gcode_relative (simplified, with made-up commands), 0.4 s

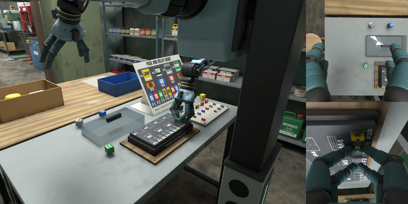R 221 -71 78, -6 37 -93, -100 -2 5, 16, tips 18 -15 129, 19 18 131, -19 7 128, -19 -7 128. L 436 295 367, 45 0 -89, 0 -100 0, 112, tips 19 66 131, 19 -66 131, -19 -66 131, -19 66 131. Base. Camera -220 600 491, 62 -69 -38, -74 -67 0

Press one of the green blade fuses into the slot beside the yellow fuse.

T1 G91 G1 X4.6 Y0.6 Z16.7 A0.0 B0.0 C0.0 S28.2
T1 M100 (thumb) 0.0 -5.3 1.2
T1 M100 (index) 0.0 4.1 0.2
T1 M100 (middle) 0.0 12.3 3.6
T1 M100 (ring) 0.0 -11.9 3.6
